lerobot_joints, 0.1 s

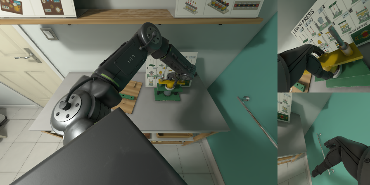R joints 132 57 -118 115 -97 68 -122, 520 -230 406, 0 0 -100, 100 0 0, 81, tips 13 -10 103, 18 89 104, 3 90 105, -11 90 102, -24 88 86. L joints 104 22 -139 77 79 -70 125, 610 254 160, -1 0 -100, -41 -91 0, 59, tips 12 -3 105, 20 -75 105, 5 -75 105, -8 -36 47, -18 -35 43. Torso joints 819. Base. Head 48 52. Camera 105 55 662, 41 46 -79, 74 -67 0
{"right_j1.pos": 132.5, "right_j2.pos": 57.3, "right_j3.pos": -118.0, "right_j4.pos": 114.7, "right_j5.pos": -97.4, "right_j6.pos": 67.5, "right_j7.pos": -121.9, "right_grip.pos": 100, "right_thumb_x.pos": 12.5, "right_thumb_y.pos": -10.4, "right_thumb_z.pos": 103.3, "right_index_x.pos": 17.8, "right_index_y.pos": 89.0, "right_index_z.pos": 104.3, "right_middle_x.pos": 3.3, "right_middle_y.pos": 89.6, "right_middle_z.pos": 105.3, "right_ring_x.pos": -10.6, "right_ring_y.pos": 89.9, "right_ring_z.pos": 102.2, "right_little_x.pos": -23.7, "right_little_y.pos": 87.8, "right_little_z.pos": 85.8, "left_j1.pos": 103.6, "left_j2.pos": 21.8, "left_j3.pos": -138.8, "left_j4.pos": 77.5, "left_j5.pos": 79.1, "left_j6.pos": -69.6, "left_j7.pos": 125.2, "left_grip.pos": 73, "left_thumb_x.pos": 12.1, "left_thumb_y.pos": -3.2, "left_thumb_z.pos": 104.5, "left_index_x.pos": 19.8, "left_index_y.pos": -74.9, "left_index_z.pos": 105.5, "left_middle_x.pos": 5.3, "left_middle_y.pos": -74.9, "left_middle_z.pos": 105.3, "left_ring_x.pos": -8.4, "left_ring_y.pos": -36.0, "left_ring_z.pos": 46.8, "left_little_x.pos": -18.3, "left_little_y.pos": -35.4, "left_little_z.pos": 43.0, "t1.pos": 818.8, "forward.pos": 0.0, "left.pos": 0.0, "turn_left.pos": 0.0, "pan.pos": 48.0, "tilt.pos": 52.0}

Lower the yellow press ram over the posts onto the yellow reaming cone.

{"right_j1.pos": 132.5, "right_j2.pos": 57.3, "right_j3.pos": -118.0, "right_j4.pos": 114.7, "right_j5.pos": -97.4, "right_j6.pos": 67.5, "right_j7.pos": -121.8, "right_grip.pos": 100, "right_thumb_x.pos": 12.5, "right_thumb_y.pos": -10.3, "right_thumb_z.pos": 103.3, "right_index_x.pos": 17.8, "right_index_y.pos": 89.0, "right_index_z.pos": 104.3, "right_middle_x.pos": 3.3, "right_middle_y.pos": 89.6, "right_middle_z.pos": 105.3, "right_ring_x.pos": -10.6, "right_ring_y.pos": 89.9, "right_ring_z.pos": 102.2, "right_little_x.pos": -23.7, "right_little_y.pos": 87.8, "right_little_z.pos": 85.8, "left_j1.pos": 105.5, "left_j2.pos": 22.5, "left_j3.pos": -138.4, "left_j4.pos": 78.9, "left_j5.pos": 79.6, "left_j6.pos": -70.7, "left_j7.pos": 124.6, "left_grip.pos": 86, "left_thumb_x.pos": 12.1, "left_thumb_y.pos": 4.8, "left_thumb_z.pos": 104.5, "left_index_x.pos": 19.8, "left_index_y.pos": -81.9, "left_index_z.pos": 105.5, "left_middle_x.pos": 5.3, "left_middle_y.pos": -81.9, "left_middle_z.pos": 105.3, "left_ring_x.pos": -8.4, "left_ring_y.pos": -35.0, "left_ring_z.pos": 49.8, "left_little_x.pos": -18.3, "left_little_y.pos": -33.4, "left_little_z.pos": 45.0, "t1.pos": 818.9, "forward.pos": 0.0, "left.pos": 0.0, "turn_left.pos": 0.0, "pan.pos": 48.0, "tilt.pos": 52.0}
